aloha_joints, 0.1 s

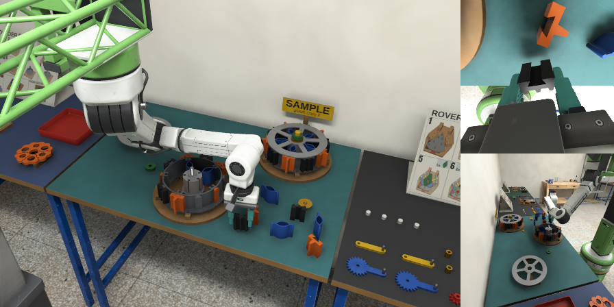R joints -30 47 105 120 -46 -100 -104, 533 -226 68, 0 0 -100, 22 -98 0, 46. Torso joints 538. Base. Camera -287 -543 984, 73 32 -60, 40 -92 0
[-0.524, 0.828, 1.829, 2.096, -0.804, -1.744, -1.822, 0.49, 0.538, 0.000, 0.000, 0.000]

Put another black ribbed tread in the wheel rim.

[-0.592, 0.964, 1.833, 2.232, -0.933, -1.751, -1.996, 0.35, 0.537, 0.000, 0.000, 0.000]
